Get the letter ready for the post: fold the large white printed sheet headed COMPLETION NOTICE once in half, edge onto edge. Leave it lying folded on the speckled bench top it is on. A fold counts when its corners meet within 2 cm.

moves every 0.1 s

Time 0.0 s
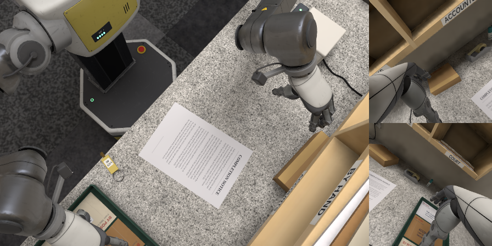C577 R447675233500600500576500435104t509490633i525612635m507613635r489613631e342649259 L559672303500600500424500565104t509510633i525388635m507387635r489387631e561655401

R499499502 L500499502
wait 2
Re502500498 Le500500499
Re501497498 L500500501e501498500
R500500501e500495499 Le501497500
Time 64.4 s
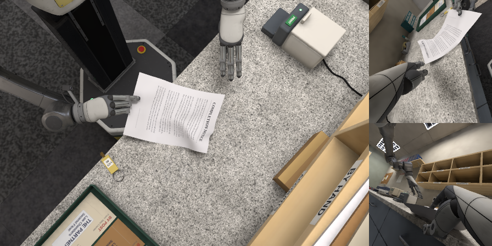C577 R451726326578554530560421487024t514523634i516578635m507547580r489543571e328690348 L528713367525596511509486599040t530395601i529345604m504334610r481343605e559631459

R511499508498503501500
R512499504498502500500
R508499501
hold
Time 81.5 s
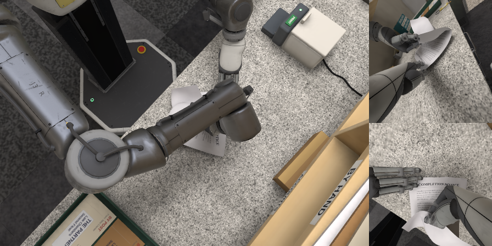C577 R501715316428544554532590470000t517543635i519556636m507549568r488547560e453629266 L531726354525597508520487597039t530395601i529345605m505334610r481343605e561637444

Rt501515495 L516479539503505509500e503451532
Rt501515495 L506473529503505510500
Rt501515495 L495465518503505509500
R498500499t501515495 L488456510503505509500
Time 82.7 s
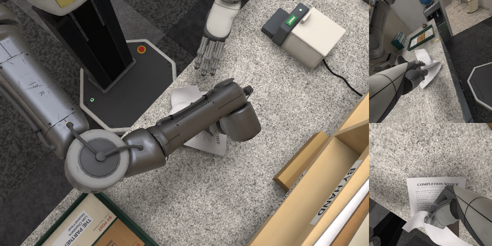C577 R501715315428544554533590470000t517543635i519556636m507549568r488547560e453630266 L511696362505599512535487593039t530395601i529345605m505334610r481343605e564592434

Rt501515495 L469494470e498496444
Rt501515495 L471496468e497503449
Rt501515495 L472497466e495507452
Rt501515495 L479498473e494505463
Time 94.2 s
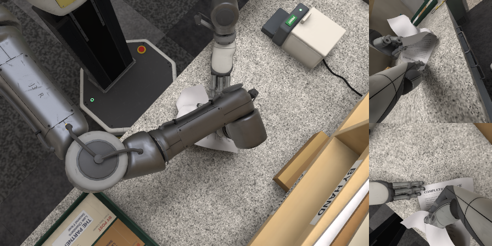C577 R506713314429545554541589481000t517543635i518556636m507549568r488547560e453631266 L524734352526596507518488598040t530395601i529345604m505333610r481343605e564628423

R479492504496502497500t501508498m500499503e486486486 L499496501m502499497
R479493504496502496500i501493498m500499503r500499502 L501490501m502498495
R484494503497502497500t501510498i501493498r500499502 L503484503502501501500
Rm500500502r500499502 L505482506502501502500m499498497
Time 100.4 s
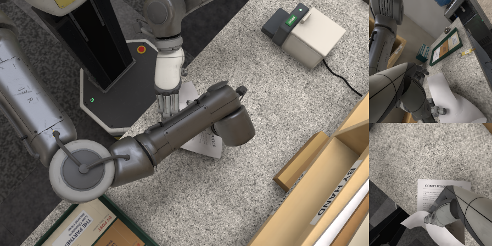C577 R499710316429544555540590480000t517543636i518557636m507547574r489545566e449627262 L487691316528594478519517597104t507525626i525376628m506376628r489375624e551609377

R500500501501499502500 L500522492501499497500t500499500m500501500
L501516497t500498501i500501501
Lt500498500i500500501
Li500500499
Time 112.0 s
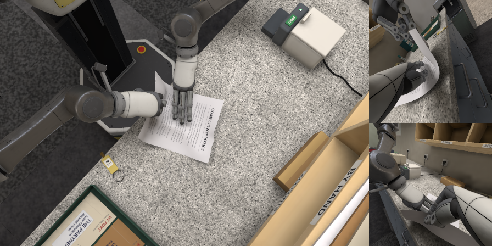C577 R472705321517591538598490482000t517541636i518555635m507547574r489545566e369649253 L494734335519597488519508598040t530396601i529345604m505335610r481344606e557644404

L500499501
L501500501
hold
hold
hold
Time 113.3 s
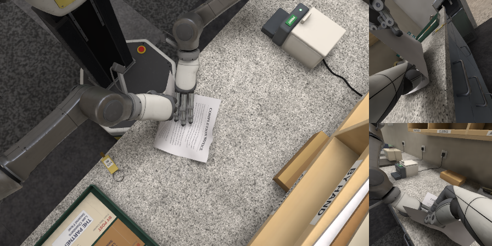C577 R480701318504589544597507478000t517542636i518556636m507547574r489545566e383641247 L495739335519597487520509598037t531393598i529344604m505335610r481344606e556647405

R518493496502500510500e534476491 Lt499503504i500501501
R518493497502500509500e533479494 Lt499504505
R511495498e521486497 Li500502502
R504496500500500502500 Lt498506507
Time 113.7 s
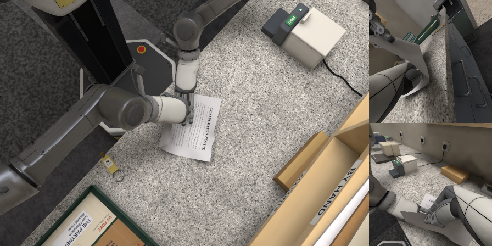C577 R485699317495588546596517478000t517542636i518556636m507547574r489545566e395633245 L495739335518597487519510598036t531392597i528344604m505335610r481344606e556647405

hold
Lt498507508i501502502
Lt498508509i501502503
Lt498508509
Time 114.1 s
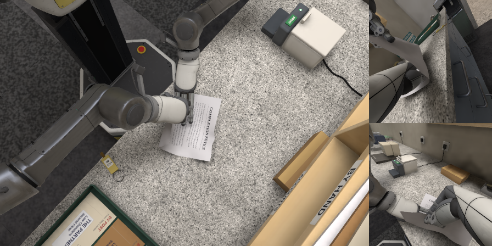C577 R485699317495588546596517478000t517542636i518556636m507547574r489545566e395633245 L495738335518597487519510598037t531393598i528345605m505335610r481344606e556647405

Lt498508510i502502502
Lt498508510
hold
Lt498509510
hold
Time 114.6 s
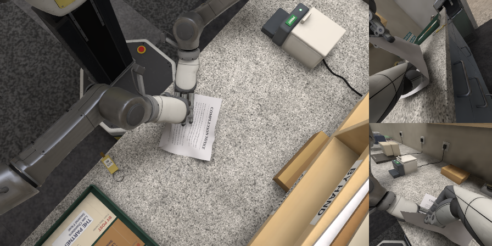C577 R485699317495588546596517478000t517542636i518556636m507547574r489545566e395633245 L495739335518597487519510598038t531394600i529346606m505335610r481344606e556647405

Li501500500
Lt498509510
hold
hold
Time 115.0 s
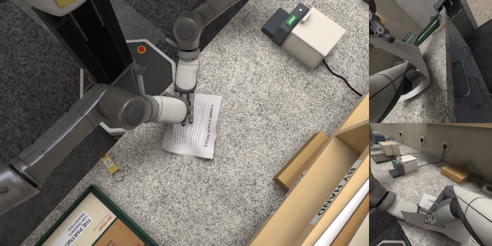C577 R485699317495588546596517478000t517542636i518556636m507547574r489545566e395633245 L495739335518597487519510598038t531395600i529346605m505335610r481344606e556647405

Lt498509510i501499499
hold
hold
hold
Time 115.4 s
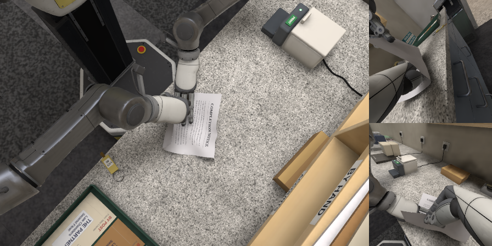C577 R485699317495588546596517478000t517542636i518556636m507547574r489545566e395633245 L495739335518597487519510598039t531395601i529345605m505335610r481344606e556647405

hold
hold
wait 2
R508501498501500507500 Li501499499
R516503496503500514500
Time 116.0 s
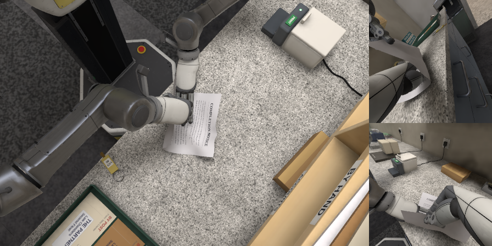C577 R487700317489587547595524478000t517542636i518556636m507547574r489545566e398631245 L495738335518597487519510598040t530396602i529345604m505335610r481344606e556647405

R521504495504500518500
R521505496504500519500 Lt498508508
R520506496504500518500
R519507495503500518500 Lt498507508
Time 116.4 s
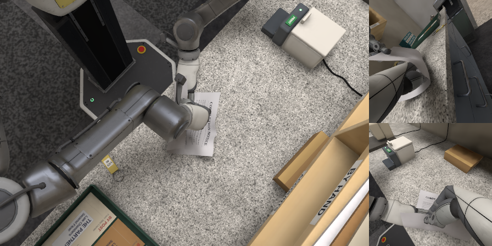C577 R495703315467578553585549481000t517542636i518556636m507547574r489545566e417621246 L495739335518598487519509598040t530396601i529344604m505335610r481344606e556647405

R518507495503500517500 Lt498506507
R518508496503500516500 L499502502t499505506i500500501
R518509495503500516500e539499516 Lt498507508
R517510495503500515500 Lt498508508
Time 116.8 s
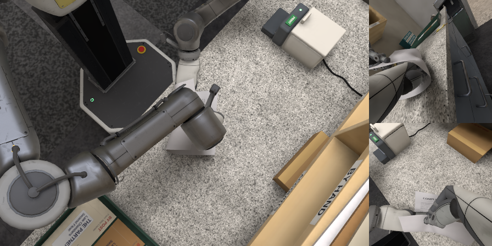C577 R501707314449565557570569484000t517541636i518556636m507547574r489545566e434618252 L495739335517598487519509598039t531395600i528345604m505335610r481344606e556647405

R516512495502500514500 Lt498508508
R514512495502500513500 Lt498508508i501500499
R509507497501500509500 Lt499505506
Lt499503504i501500499
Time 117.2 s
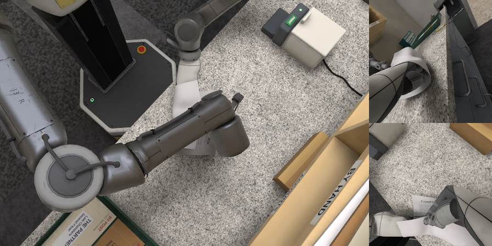C577 R506710313440554559558580487000t517540636i518555636m507547574r489545566e445623258 L496739335517598488518509598038t531394598i529345604m505335610r481344606e556647405

Lt499501503
Lt500501502
R499500497 Lt500501502
hold
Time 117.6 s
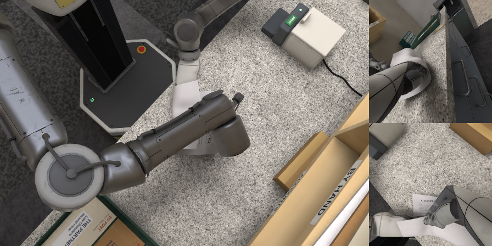C577 R506710313440554559559580487000t517540636i518555636m507547574r489545566e445623259 L495739335518598488519509598036t531392596i529345604m505335610r481344606e556647405

Lt500501502i501500501
hold
hold
Li501502501
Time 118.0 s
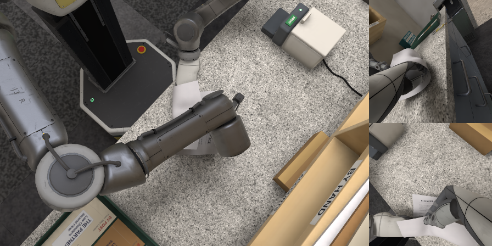C577 R506710313440554559559580487000t517540636i518555636m507547574r489545566e445623259 L495739335518598488519509598036t532391595i529344604m505335610r481344606e556647405

hold
Li501501501
hold
L499500502
L502497503t499503503
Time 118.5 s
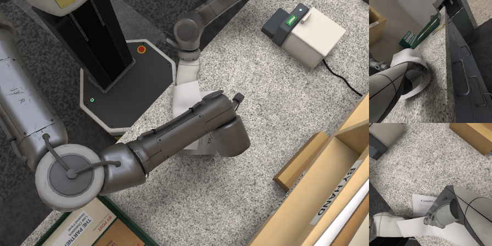C577 R506710313440554559559580487000t517540636i518555636m507547574r489545566e445623259 L496739335518598488519509598035t532391595i529345605m505335610r481344606e556647405

L505494506
L507492510t499502503
L508492514i499500500
L510492519t500501503e507489517
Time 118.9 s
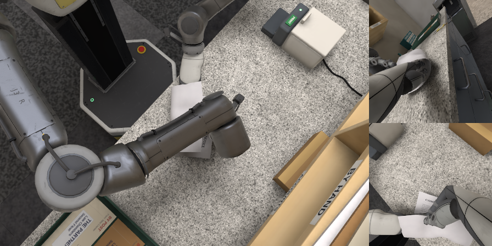C577 R506710312440554559559580486000t517540636i518555636m507547574r489545566e445623259 L498736339519598488519508598037t531394598i530346605m505335610r481344606e558644409

R500501501 L511493524e508488522
R504505500501500503500 L511492527t500501502e508488526
R508510500502500507500 L511492529e507490532
R510512500502500508500 L511491531e505494543
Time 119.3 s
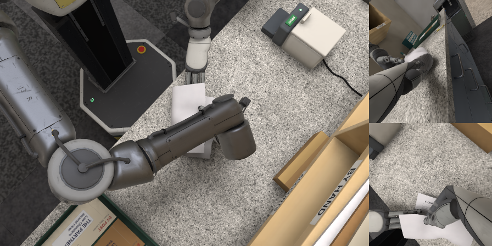C577 R508713312436549560553584488000t517540636i518555636m507547574r489545566e448626261 L504733351519597488519509598039t531395601i529346605m505335610r481344606e561640421

R510512500501500508500 L512491533
R509511500501500507500 L514492534500501502500
R507511501501500506500 L517492533499503505500
R506511501501500505500 L521493533498505508500
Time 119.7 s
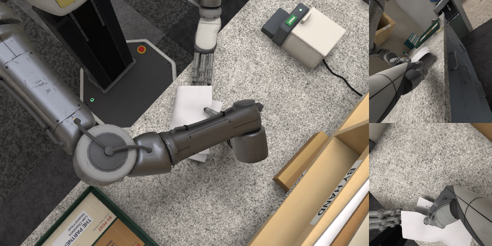C577 R512718312432541561544589490000t517540636i518555636m507547574r489545566e456632269 L510729365514598486522511597039t530395601i529346605m505335610r481344606e562634442

R505510500501500505500 L521495530498506509500e493478557
R502505500 L513498520
hold
R498500499 L499499499
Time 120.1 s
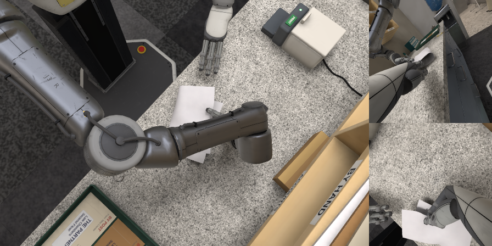C577 R514720313430538561541591490000t517540636i518556636m507547574r489545566e459636273 L515729372507598484525514596039t530395601i529346605m505335610r481344606e559629458

hold
L498499499500501500500
hold
L499499501500500500500
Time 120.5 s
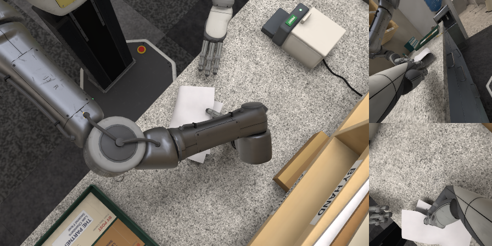C577 R514720313431538561541591490000t517540636i518556636m507547574r489545566e459636274 L515729372507598484526514596039t530395601i529346605m505335610r481344606e559629458

hold
hold
L513495496503500496500
L528491493505499492500
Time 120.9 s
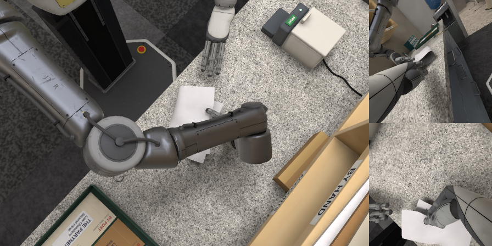C577 R514720313431538561541591490000t517540636i518556636m507547574r489545566e459636273 L519727371510599486526511596039t530395601i529346605m505335610r481344606e560627457

L531489486506499489500
L527489481506499488500
L522488474506498486500
L517488469506498485500e507486451
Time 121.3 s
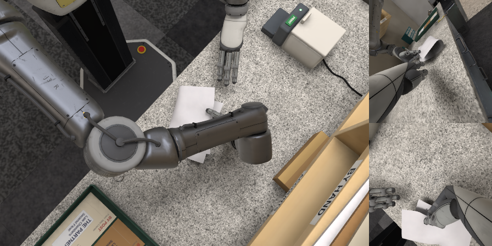C577 R514720312430538561541591490000t517540636i518556636m507547574r489545566e459636273 L531723363527596495525498597039t530395601i529346605m505335610r481344606e564616442

L509491468506498488500e503500460
L502496469504499492500e501510471
L495500469e500511470
L492502470500500498500
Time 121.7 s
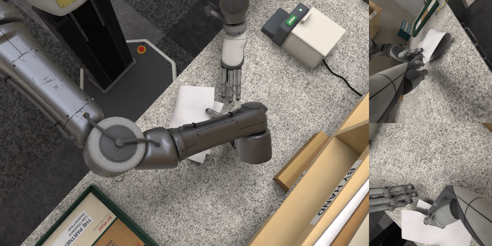C577 R514720313431538561541591490000t517540636i518556636m507547574r489545566e459636273 L533722350536593500523491597039t530395601i529346605m505335610r481344606e565618428

L491504476
L492507485
L493514493
L496518497
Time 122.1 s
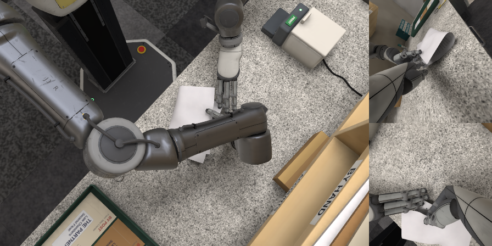C577 R514720312431538561541591490000t517540636i518556636m507547574r489545566e459635273 L530727344537593501523490597039t530395601i529346605m505335610r481344606e565622420

L497519500
L499516500
L499513500e498510497
L498510500
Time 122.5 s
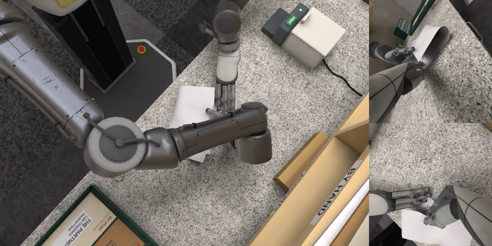C577 R514720312431538561541591490000t517540636i518556636m507547574r489545566e459635273 L530734344537593500523491597039t530395601i529346605m505335610r481344606e564629419

L498506500
L498501501
R500500498 L497500504
R501500496 L494500507i502501501
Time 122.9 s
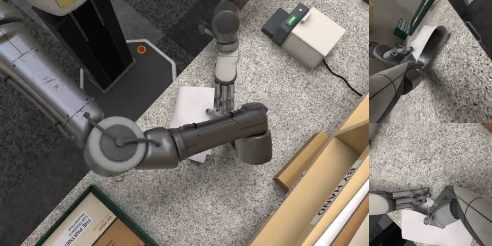C577 R514720312430538561541591490000t517540636i518556636m507547574r489545566e459636274 L530735345537593500523491597039t530395601i528344604m505335610r481344606e563630419

R502501496 L493500509
R501501496 L493500509
R501501495 L493500509i502502502
R501501495 L493499509
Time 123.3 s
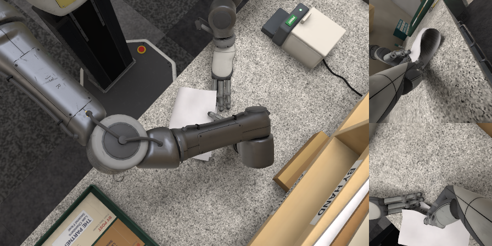C577 R515721310431538561541591490000t517540636i518556636m507547574r489545566e460637275 L527735348536593500523492597039t530395601i528344603m505335610r481344606e563631422

R501501496 L494499509i502502503
R501500496 L495500509
L496500506
R499499499
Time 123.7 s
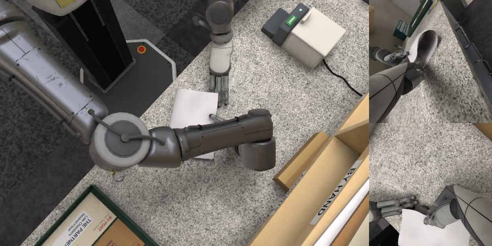C577 R516721309430538561541591490000t517540636i518556636m507547574r489545566e461637276 L525735351536593500522492597039t530395601i529344604m505335610r481344606e563632425

Li501503503
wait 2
Li502503503
hold
R499498500
hold
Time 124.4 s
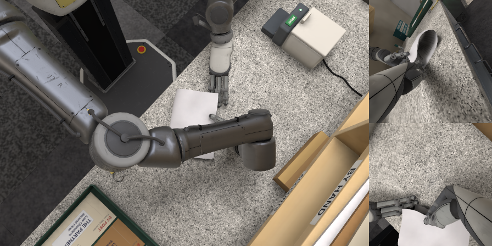C577 R516721308431538561541591490000t517540636i518556636m507547574r489545566e461637276 L525735351536593500523492597039t530395601i529345604m505335610r481344606e563632425

Li501503503
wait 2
R497504500500500498500 Li501503504
R497508501499500497500
R497509501499500496500
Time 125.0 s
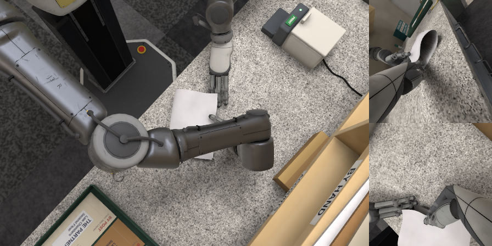C577 R516723309431540561543590490000t517540636i518556636m507547574r489545566e460638276 L525735351536593499523492597039t530395601i529345605m505335610r481344606e563632425

R497508501499500496500 L499500500
R497507500499500496500 L500497502e501494496
R497507500499500495500 L502493506e502490501
R497506500499500495500 L506492516i501502502e503488513
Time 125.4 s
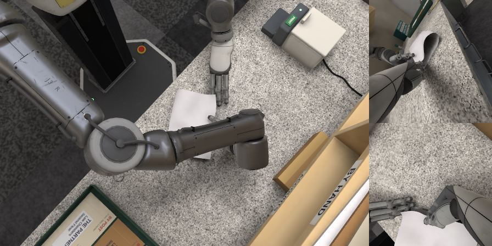C577 R516727309434545560548587489000t517540636i518556636m507547574r489545566e458639274 L526733352536593500523491597038t530395601i530348607m505335610r481344606e564630425

R497505501499500496500e498501498 L509491524i500499498e503487524
R498503501e501500501 L508485524i499497497e502485528
R498501501500500499500m500500501 L504478518500499500500e501486529
L496475508502496503500e501486515
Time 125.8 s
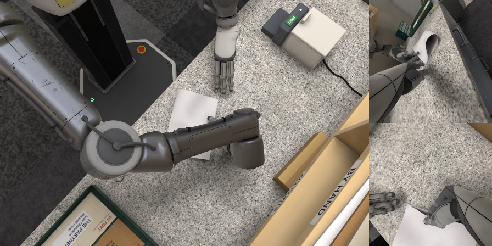C577 R516728309436548560552585488000t517540636i518556636m507547573r489545566e457638272 L529727361537593500522491597039t530395601i529345605m505335610r481344606e564625437

L488476500504492505500e502486496
L476480490505490507500e502491474
L468486484505489507500
L475492488504492505500
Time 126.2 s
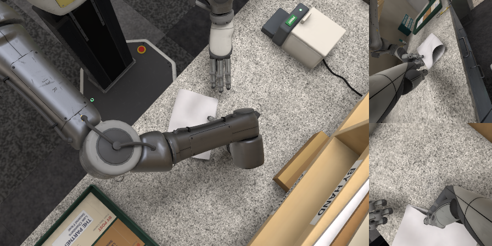C577 R516728309436548560552585488000t517540636i518556636m507546573r489545566e457638272 L520719359527596510510487599039t530395601i529345605m505335610r481344606e565622430

hold
hold
hold
hold
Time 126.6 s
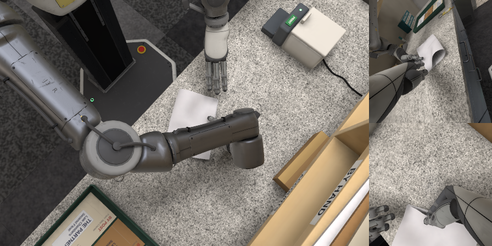C577 R516729309436548559552584488000t517540636i518556636m507546573r489545566e457638272 L518719358525596512508486599039t530395601i529345605m505335610r481344606e565622427

hold
L499499498
L498499498
L498499498
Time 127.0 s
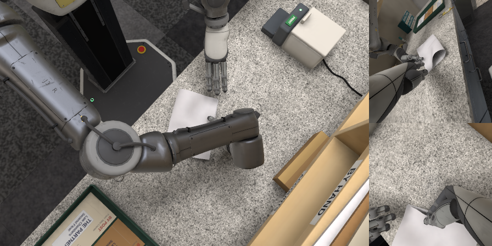C577 R516729309436548560552584488000t517540636i518556636m507546573r489545566e457638272 L518719357525596512508486599039t530395601i529345605m505335610r481344606e565622427

hold
hold
hold
L502510491500503500500
L504520483500506500500
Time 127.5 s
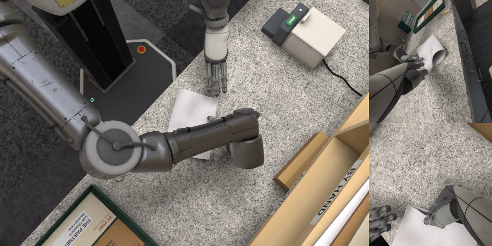C577 R516728309436548560552584488000t517540636i518556636m507546573r489545566e457638272 L518720356525596512509486599039t530395601i529345605m505335610r481344606e565623426

L503522485500506500500
L500519491500505500500e498511492
L498516496e498511495
L498515498e498511495
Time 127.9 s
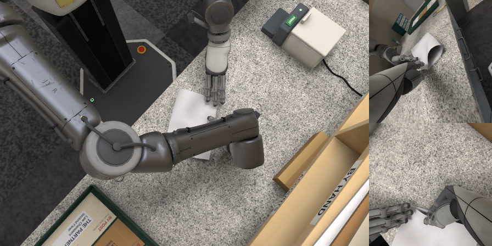C577 R516729309436548560552584488000t517540636i518556636m507546573r489545566e457638272 L520728351526596510516485598039t530395601i529345605m505335610r481344606e564628422

R498499500t501507498i500497499m500500502r500499501 L498513499e498510497
R498498500t500500498i499505500r500499503 L499510500e498509499
R499497500t500496498i499510500m500500502r500499505 L499505500e499505500
R499496500t500495499i499511500m500500503 Le500501499
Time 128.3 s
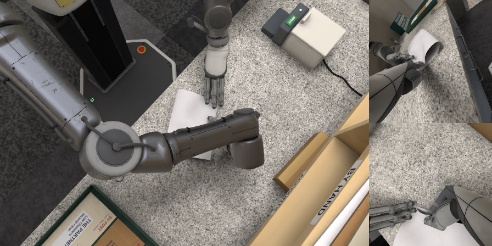C577 R516728309436548560552585488000t517540634i517559636m507546575r489544569e457638272 L519733351526596510516486598040t530395601i529345605m504334609r481344606e563632421

R500496500i499508499m500501506
R501497500t500498500i500503500m500500503
R507498500500500499500m500501502
R513498500499500498500
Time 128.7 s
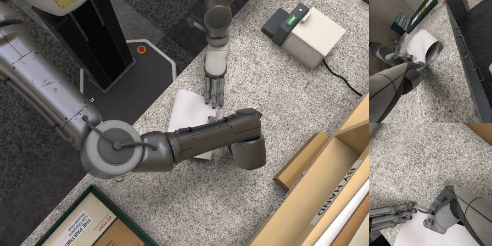C577 R517727308436548560552585488005t516535634i517566636m507546580r489544571e458638273 L519733351526596509516486598040t530395601i529345605m504334609r481344606e563632421

R515498499499500497500
R514496496499500496500t500499500i500501500 Lm501501502
R511494494499500495500t499495500i499505499
R509490492498500493500t499492500i499508500 Lm501502502
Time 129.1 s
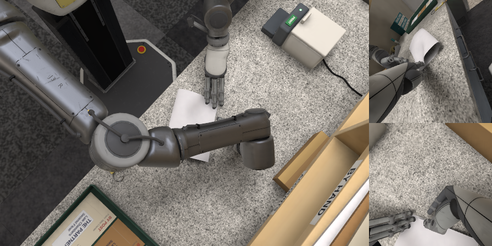C577 R523727307438551559556582487006t516535634i517566636m507547580r489544571e461638276 L519733351526596509516486598040t530395601i529345605m504333609r481344606e563632421

R507479490497500489500
R505469489497500485500t500499500i500501500 Lm501502502
R500465486497500484500t500498500i500502500e474471470
R494465483497500484500t499495500i500505500e471471470
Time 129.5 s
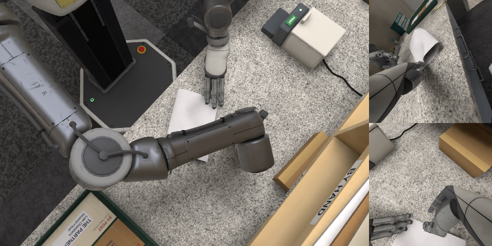C577 R527716302449565556571569484015t515529634i517573635m507547580r489544571e453629266 L519733351526596509516486598040t530395601i529345605m505334609r481344606e563632421

R487466476497501485500t499491500i500509500
R482468473497501486500t499491500i500509500 Lm501502503
R486479481498500491500
Lm501503503
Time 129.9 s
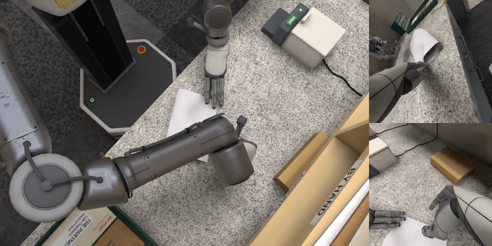C577 R522704292463577553583553481030t513519634i517583636m507547580r489544571e438619254 L519733351526596509516486598040t530395601i529345605m504334610r481344606e563632422

hold
Lm502502501
hold
hold
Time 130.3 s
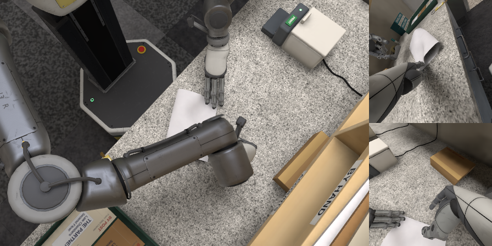C577 R523704292463576553583553481031t513518634i517583636m507547580r489544571e438619254 L519733351526596509516486598039t530395601i529345605m505334609r481344606e563632422

Lm500503503
R497499498500498498500t500498500i500502500 L499499501
R494498492498492495500t499495500i499505500 L499496501
R491497487497487492500t499492500i500508500 L499494500
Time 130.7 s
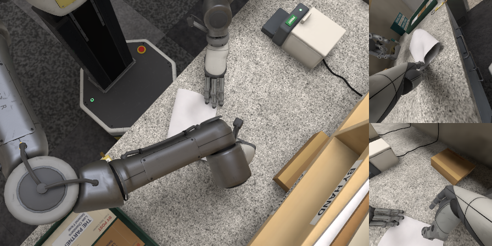C577 R522704291463578551585550484034t513516634i516586636m507547580r489544571e436619253 L519733351526596510516486598039t530395601i529345605m505336611r481344606e563631422

R490497485497484491500t499490500i500510500 L499491500m500500501
R489497485497484490500t498490500i500510500 L500490500m500498499
R489497485496484490500 L500489501m500498498
R489497485496484490500 L500489501
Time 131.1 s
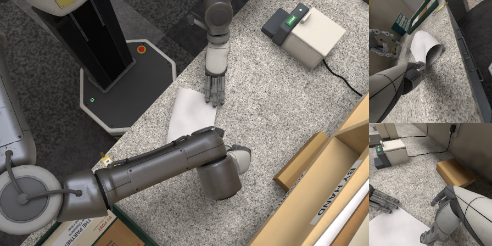C577 R518704284464585538593537503052t511504634i516598636m507547580r489544571e430620250 L519729351526596510516486598039t530395601i529345605m505335611r481344606e564628422

R489497485497484491500e490501496 L500488501
R490497485497484491500 L500489501
R490496485496484491500 L500493501
R489497485496484491500
